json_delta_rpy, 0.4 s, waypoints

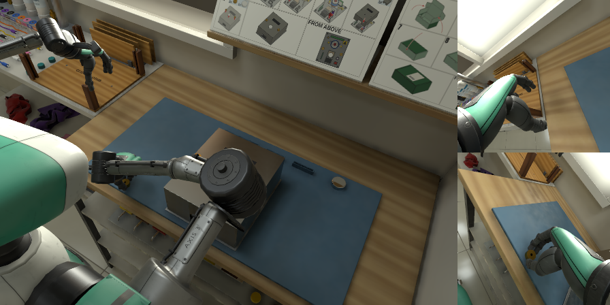R 393 134 28, 0 -1 -100, 86 50 0, 17, tips 15 31 124, 24 64 126, 6 63 125, -10 40 61, -21 40 55. L 583 377 170, 0 -1 -100, -97 -26 0, 79, tips 15 0 124, 24 -94 125, 7 -94 126, -10 -40 66, -22 -39 60. Base. Camera 40 -391 811, 58 32 -75, 52 -85 4

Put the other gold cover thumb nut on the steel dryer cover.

{"right": {"position": {"x": 0.3, "y": 0.1, "z": 9.6}, "rotation": {"roll": 0.2, "pitch": 0.0, "yaw": -0.1}, "grip": 0.03, "thumb": {"thumb_x": 1.0, "thumb_y": 13.8, "thumb_z": -4.2}, "index": {"index_x": -1.4, "index_y": -8.6, "index_z": -2.3}, "middle": {"middle_x": -0.2, "middle_y": -6.4, "middle_z": -2.3}, "ring": {"ring_x": 0.0, "ring_y": 0.9, "ring_z": -3.9}, "little": {"little_x": -0.4, "little_y": 0.7, "little_z": -2.8}}, "left": {"position": {"x": 0.1, "y": -0.1, "z": -0.2}, "thumb": {"thumb_x": -0.2, "thumb_y": -0.2, "thumb_z": 0.1}, "index": {"index_x": 0.1, "index_y": -0.4, "index_z": 0.0}, "ring": {"ring_x": -0.1, "ring_y": -0.4, "ring_z": -0.6}, "little": {"little_x": 0.2, "little_y": 0.1, "little_z": 0.0}}, "base": {"forward": -0.2, "left": -0.7, "turn_left": 0.0}}
